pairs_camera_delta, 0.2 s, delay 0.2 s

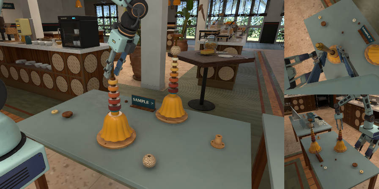R -125 -96 756, -38 68 63, 65 -29 70, 41. Base. Camera 524, 0 -93 -38

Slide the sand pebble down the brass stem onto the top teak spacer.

position x=-51 y=-57 z=+10 grip=+1 | base forward=+0 left=+0 turn_left=+0.0
